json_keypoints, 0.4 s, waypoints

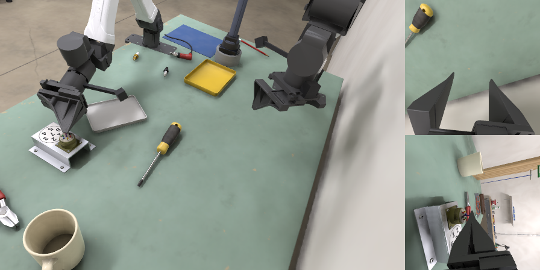R 640 -224 83, 97 15 -21, 21 3 98, 0. L 428 182 166, 10 -4 -99, -64 76 -10, 75. Camera 974 135 555, -69 -12 -71, -32 94 15
{"right": {"points": [524.5, -241.7, 108.0, 638.4, -224.2, 73.3, 642.5, -223.6, 92.8]}, "left": {"points": [416.4, 187.2, 285.4, 397.8, 218.5, 161.6, 458.8, 146.2, 170.6]}}

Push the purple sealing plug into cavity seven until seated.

{"right": {"points": [524.5, -240.9, 101.0, 638.2, -223.7, 65.3, 642.5, -223.1, 84.8]}}
